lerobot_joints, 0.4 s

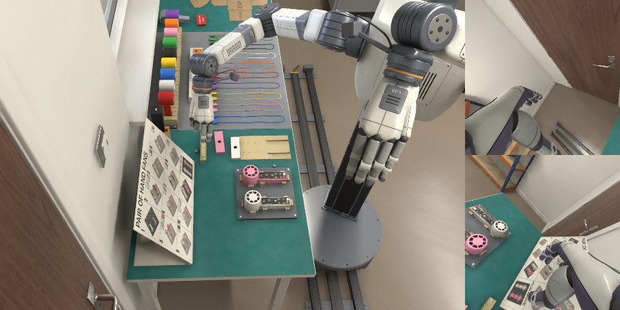R joints -51 47 51 109 88 -61 -55, 306 -543 254, 7 -11 -99, 86 51 1, 64, tips 15 8 124, 23 86 125, 6 86 125, -10 40 66, -21 39 59. L joints 126 -3 -83 49 -95 95 -128, 597 -68 757, 0 0 -100, -100 0 0, 96, tips 15 12 123, 21 -106 124, 4 -106 125, -13 -107 122, -28 -104 102. Torso joints 860. Base. Camera 1110 -102 1342, -55 -23 -80, -41 91 2
{"right_j1.pos": -50.8, "right_j2.pos": 46.7, "right_j3.pos": 51.2, "right_j4.pos": 109.0, "right_j5.pos": 87.6, "right_j6.pos": -61.3, "right_j7.pos": -54.5, "right_grip.pos": 66, "right_thumb_x.pos": 14.7, "right_thumb_y.pos": 7.6, "right_thumb_z.pos": 124.5, "right_index_x.pos": 23.4, "right_index_y.pos": 86.4, "right_index_z.pos": 125.5, "right_middle_x.pos": 5.9, "right_middle_y.pos": 86.3, "right_middle_z.pos": 125.1, "right_ring_x.pos": -10.2, "right_ring_y.pos": 40.0, "right_ring_z.pos": 66.0, "right_little_x.pos": -21.5, "right_little_y.pos": 39.1, "right_little_z.pos": 59.5, "left_j1.pos": 126.5, "left_j2.pos": -3.0, "left_j3.pos": -82.9, "left_j4.pos": 49.5, "left_j5.pos": -95.1, "left_j6.pos": 95.1, "left_j7.pos": -127.7, "left_grip.pos": 100, "left_thumb_x.pos": 15.0, "left_thumb_y.pos": 12.0, "left_thumb_z.pos": 123.1, "left_index_x.pos": 21.1, "left_index_y.pos": -105.7, "left_index_z.pos": 124.2, "left_middle_x.pos": 4.0, "left_middle_y.pos": -106.2, "left_middle_z.pos": 125.3, "left_ring_x.pos": -12.6, "left_ring_y.pos": -106.9, "left_ring_z.pos": 121.5, "left_little_x.pos": -28.2, "left_little_y.pos": -104.4, "left_little_z.pos": 102.2, "t1.pos": 860.5, "forward.pos": 0.0, "left.pos": 0.0, "turn_left.pos": 0.0}

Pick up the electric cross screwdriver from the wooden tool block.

{"right_j1.pos": -45.2, "right_j2.pos": 53.5, "right_j3.pos": 53.6, "right_j4.pos": 84.8, "right_j5.pos": 98.0, "right_j6.pos": -71.8, "right_j7.pos": -71.4, "right_grip.pos": 66, "right_thumb_x.pos": 14.9, "right_thumb_y.pos": 7.7, "right_thumb_z.pos": 124.4, "right_index_x.pos": 23.9, "right_index_y.pos": 86.4, "right_index_z.pos": 125.5, "right_middle_x.pos": 5.9, "right_middle_y.pos": 85.7, "right_middle_z.pos": 125.2, "right_ring_x.pos": -10.3, "right_ring_y.pos": 40.0, "right_ring_z.pos": 66.2, "right_little_x.pos": -21.1, "right_little_y.pos": 39.1, "right_little_z.pos": 59.8, "left_j1.pos": 126.5, "left_j2.pos": -3.1, "left_j3.pos": -82.9, "left_j4.pos": 49.4, "left_j5.pos": -95.1, "left_j6.pos": 95.1, "left_j7.pos": -127.8, "left_grip.pos": 100, "left_thumb_x.pos": 15.0, "left_thumb_y.pos": 12.0, "left_thumb_z.pos": 123.1, "left_index_x.pos": 21.1, "left_index_y.pos": -105.6, "left_index_z.pos": 124.2, "left_middle_x.pos": 4.0, "left_middle_y.pos": -106.2, "left_middle_z.pos": 125.3, "left_ring_x.pos": -12.6, "left_ring_y.pos": -106.9, "left_ring_z.pos": 121.5, "left_little_x.pos": -28.2, "left_little_y.pos": -104.4, "left_little_z.pos": 102.2, "t1.pos": 860.4, "forward.pos": -0.1, "left.pos": -0.1, "turn_left.pos": 0.0}
